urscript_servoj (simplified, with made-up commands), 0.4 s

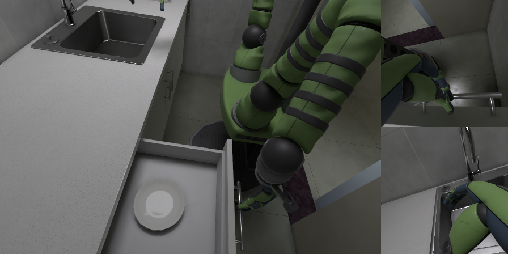R joints -38 -1 -19 122 -24 7 66, 569 -61 1115, 24 74 -63, 96 -29 1, 118, tips 15 -28 141, 23 110 144, 6 110 144. L joints 50 -13 -23 134 156 -47 -31, 136 601 849, 43 20 -88, 80 37 47, 5, tips 15 -32 146, 23 -50 143, 6 -55 144. Torso joints 345. Camera 325 818 1417, -1 -65 -76, -99 -11 10
right: servoj([-0.6597, -0.0216, -0.3242, 2.1318, -0.4160, 0.1240, 1.1554])
right: rq_move(0)
right: set_thumb([0.015, -0.028, 0.141])
right: set_index([0.023, 0.110, 0.144])
right: set_middle([0.006, 0.110, 0.144])
left: servoj([0.8699, -0.2269, -0.3943, 2.3373, 2.7232, -0.8264, -0.5496])
left: rq_move(244)
left: set_thumb([0.015, -0.032, 0.146])
left: set_index([0.023, -0.050, 0.143])
left: set_middle([0.006, -0.055, 0.144])
set_torso([0.345])

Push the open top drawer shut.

left: servoj([0.8698, -0.2211, -0.3949, 2.3394, 2.7210, -0.8187, -0.5452])
left: rq_move(255)
left: set_thumb([0.016, -0.040, 0.146])
left: set_index([0.022, -0.045, 0.142])
left: set_middle([0.006, -0.050, 0.143])
